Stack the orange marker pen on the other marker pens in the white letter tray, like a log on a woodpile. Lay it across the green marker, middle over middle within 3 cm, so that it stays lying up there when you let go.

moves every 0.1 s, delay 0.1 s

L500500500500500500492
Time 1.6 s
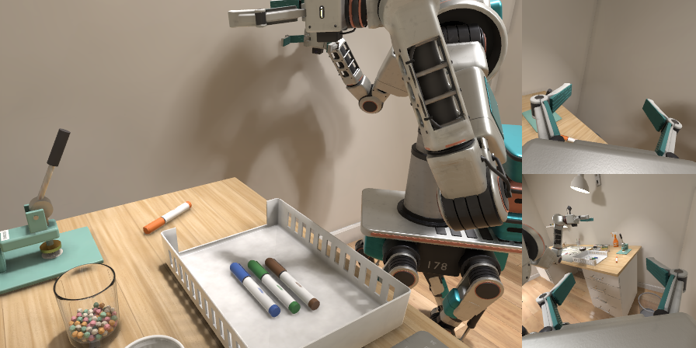C524 R535541598457507410410493543144e614602671 L494509449412507547547492588144e587580406

L494502499500498498500
L485506498500496496484
L470512496501492493500
L457518494501488489493
L447523493502484487500
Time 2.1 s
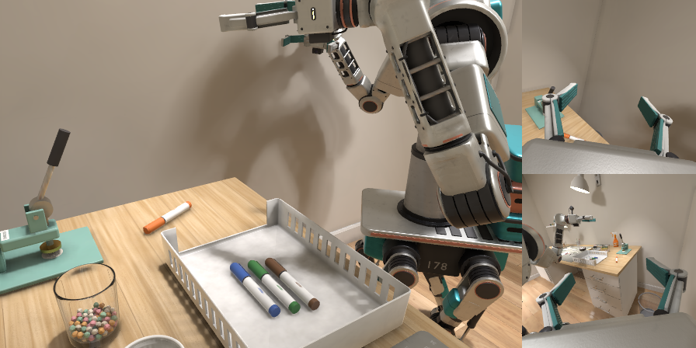C524 R535541598456507410410493543144e614602671 L488511448410511543542489590124e586578404

L443527492501481486492
L443531493501479486500
L444533494501478486492
L447536495501478486500
L450538497501478487493
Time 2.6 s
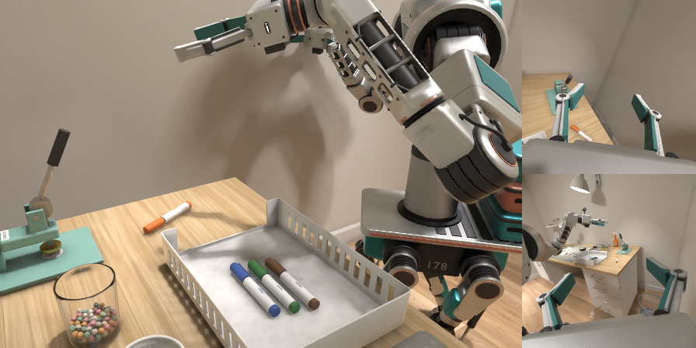C524 R534541598456507410410493543144e614602671 L466523446406530519514482597103e580561397

L457538497501479488500
L465536496501481490500
L472533496501483491492e485386507
L476536497501483491500e475393522
L476544502501481489492e459410536
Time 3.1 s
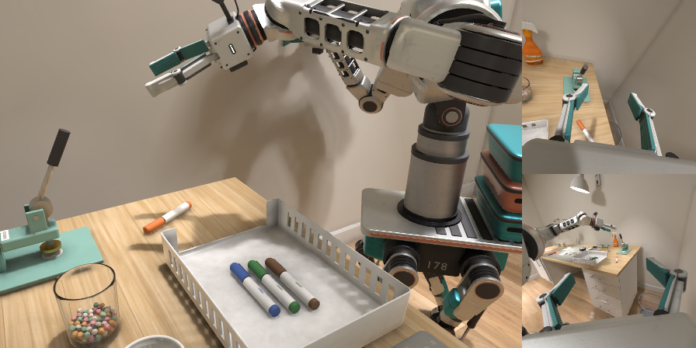C524 R535541598456507410410493543144e614602671 L450538444410544493484481597088e573523394

L478552507502480488500e447430546
L482556510502479488492
L490557511502478488500
L497557511502478488492
L504558512502478488500
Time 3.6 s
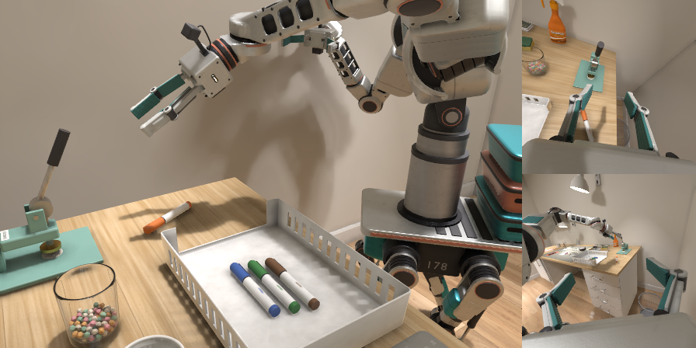C524 R535541598456507410410493543144e614602671 L442559447424558470453484587067e554495411

L509559513502478488493
L514558512502478488500
L518557513502478488500
L519554511502480488500
L518550510502482489500
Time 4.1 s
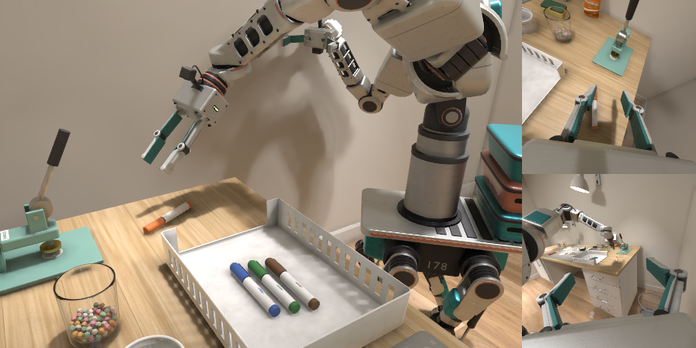C524 R534541598456507410410493543144e614602672 L447583452448570451427492567056e534493431

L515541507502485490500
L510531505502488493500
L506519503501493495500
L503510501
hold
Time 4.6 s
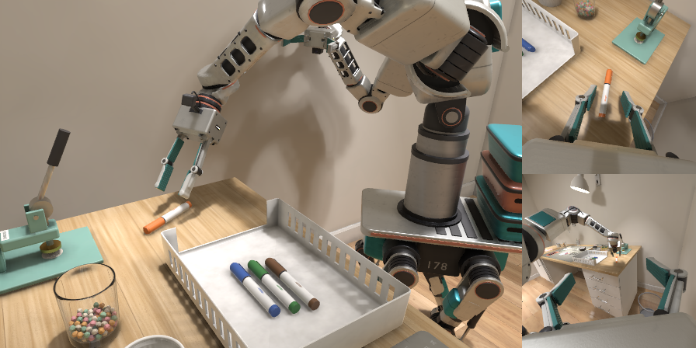C524 R534541598456507410410493543144e614602672 L452597454466576444415500552056e525500442

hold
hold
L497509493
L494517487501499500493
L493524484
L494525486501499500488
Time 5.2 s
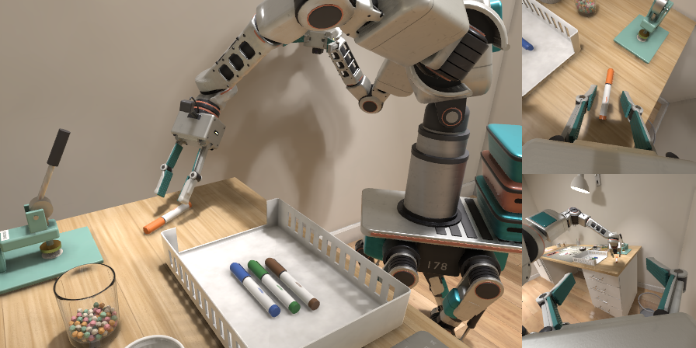C524 R535541598457507410410493543144e614602671 L451600452467576445415500552049e524502442

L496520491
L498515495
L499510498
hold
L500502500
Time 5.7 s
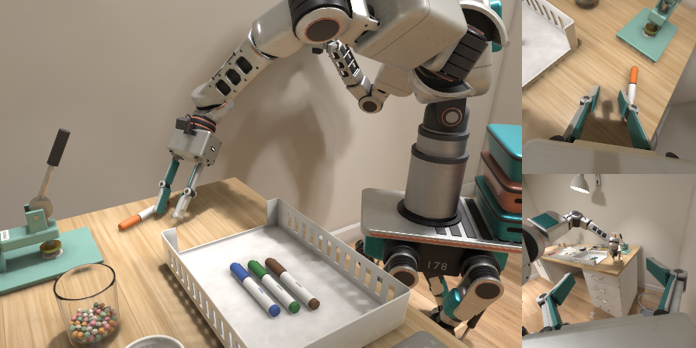C524 R534541598457507410410493543144e614602671 L449608449467577445414500551042e522507441

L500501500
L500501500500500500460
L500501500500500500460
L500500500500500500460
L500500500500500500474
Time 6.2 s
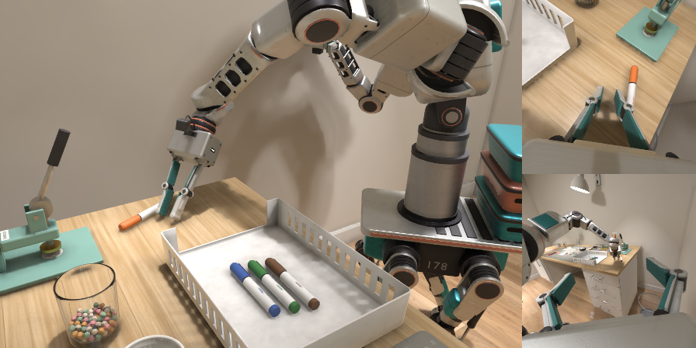C524 R534541598457507410410493543144e614602671 L449608449467577445414500552014e522507441

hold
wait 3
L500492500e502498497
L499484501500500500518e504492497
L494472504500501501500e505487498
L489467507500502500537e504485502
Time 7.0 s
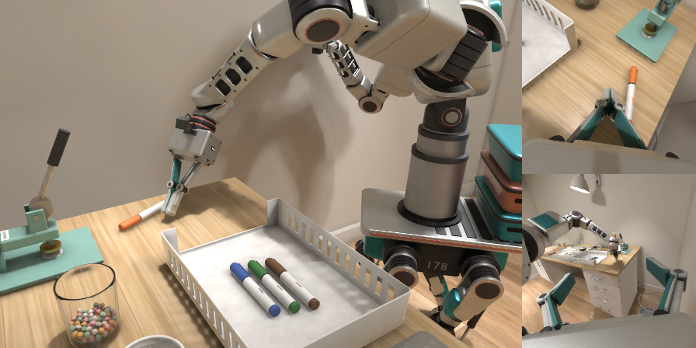C524 R534541598457507410410493543144e614602671 L449606449467577445414500552000e523506440

L481472513499503500500
L475482516499503500517
L476493516
L480498513
L488500508500501500500
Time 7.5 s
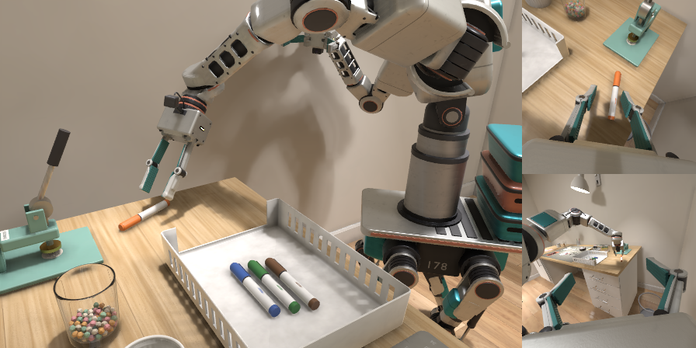C524 R534541598457507410410493543144e614602671 L442597454465576446416500554055e522503445

hold
L498500501
hold
hold
L497509495
L494518490500500501494
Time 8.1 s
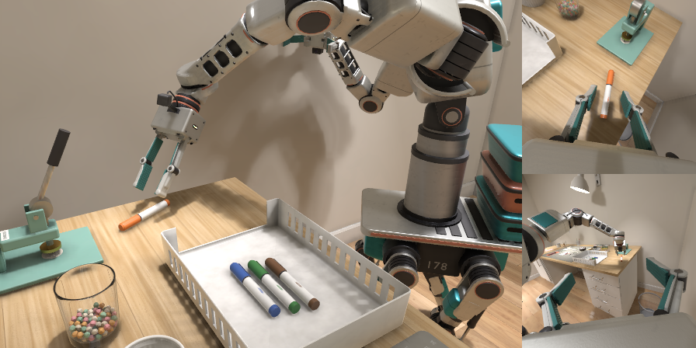C524 R534541598457507410410493543144e614602671 L439597456464576446416500555055e520504447

L492526487
L493527488500500500487
L495522493
L497516497
L499511499
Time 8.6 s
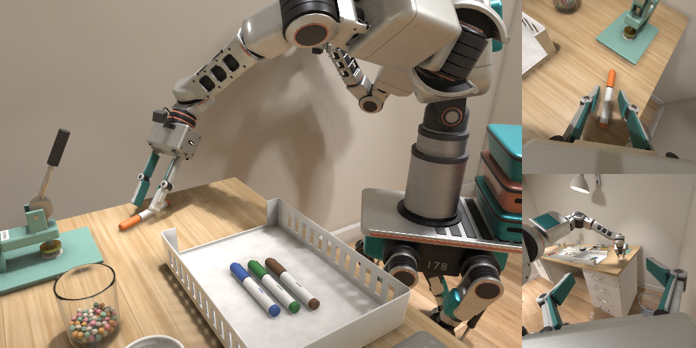C524 R534541598457507410410493543144e614602671 L436605452464576446416500555042e519510448

hold
hold
L500501500
hold
L500501500500500500460
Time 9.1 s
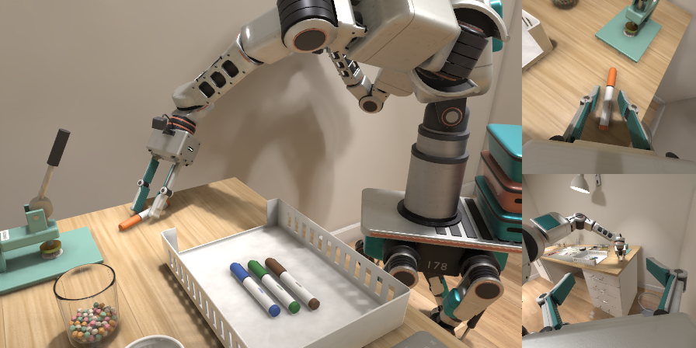C524 R535541598457507410410493543144e614602671 L436608451464576446416500555042e518511448

L500500500500500500460
L500500500500500500460
hold
L500500500500500500474
hold
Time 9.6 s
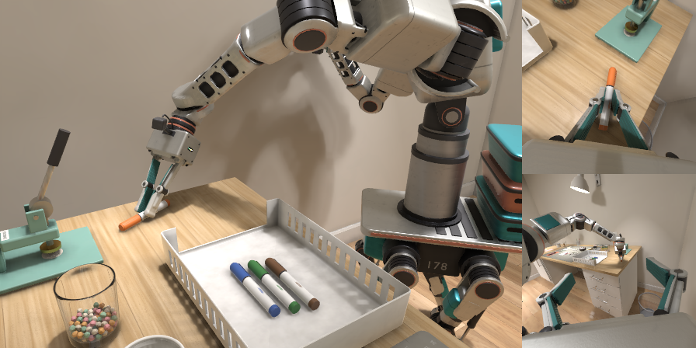C524 R534541598457507410410493543144e614602671 L436608451464576446416500555016e518512448

hold
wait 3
L500490500
L500478500
L501462499500502500500e511478488
L503450497500504500500
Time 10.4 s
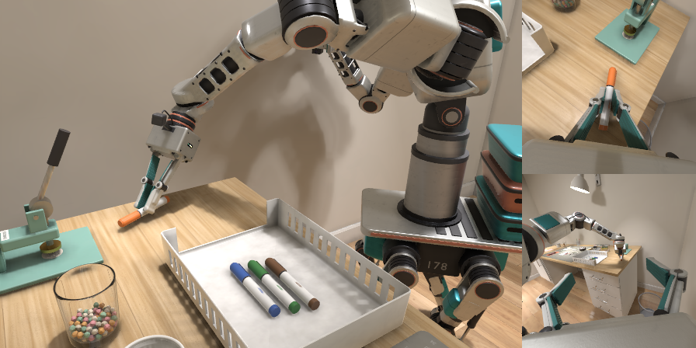C524 R534541598457507410410493543144e614602671 L436604451464576446417500555016e519510448

L512447489500506500500
L523450479500506500500
L536463467500507500500
L543475460500507500500
L548488456500507499500e552496438
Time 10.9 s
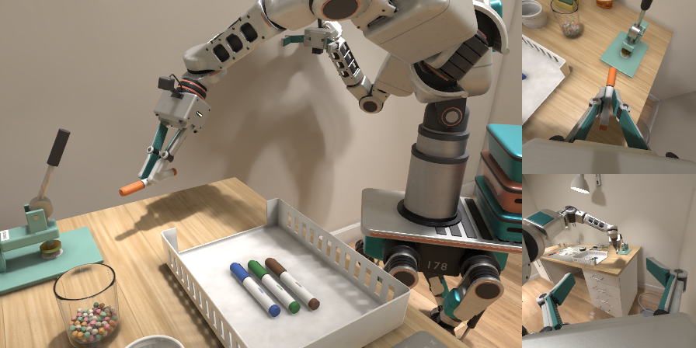C524 R535541598457507410410493543144e614602671 L444585444459576450422499562016e529497435

L550495455500507499500e556506438
L551500454499507499500e560515439
L549501456499507500500e563521443
L540502465499506500500e555528453
L529501474499504500500e543529465
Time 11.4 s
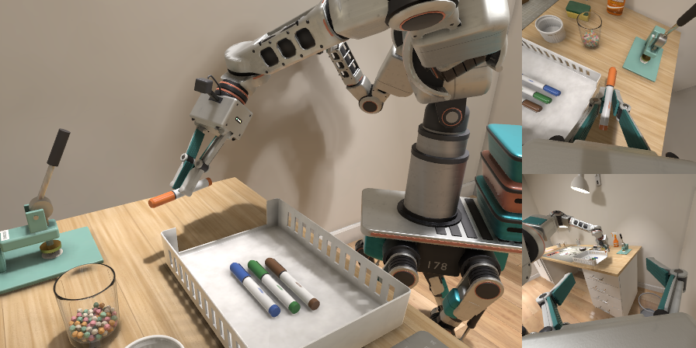C524 R534541598457507410410493543144e614602671 L464583425453576455429499571016e553499409

L522501481499503499500e533526475
L518501483499502499500
L518500484499502499500e528520483
L518500484500502500500e527512487
L518501483500503500500e527495492
